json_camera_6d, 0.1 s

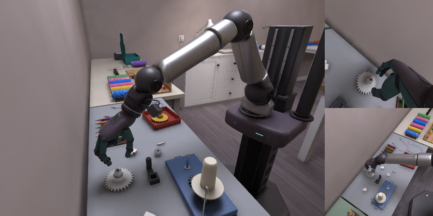R -128 141 522, 2 90 44, -90 20 -38, 40, tips 15 19 125, 23 75 125, 7 74 125, -10 41 66, -21 39 59. Camera 435, -1 -90 -43
{"arm": {"position": [-0.128, 0.141, 0.522], "rotation": [0.435, 0.388, -0.812, -0.900, 0.204, -0.385], "gripper": 0.040, "thumb": [0.015, 0.019, 0.125], "index": [0.023, 0.075, 0.125], "middle": [0.007, 0.074, 0.125], "ring": [-0.010, 0.041, 0.066], "little": [-0.021, 0.039, 0.059]}}

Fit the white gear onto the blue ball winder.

{"arm": {"position": [-0.132, 0.156, 0.515], "rotation": [0.441, 0.386, -0.810, -0.897, 0.200, -0.394], "gripper": 0.041, "thumb": [0.015, 0.019, 0.125], "index": [0.023, 0.075, 0.126], "middle": [0.007, 0.074, 0.125], "ring": [-0.010, 0.041, 0.066], "little": [-0.021, 0.039, 0.059]}}
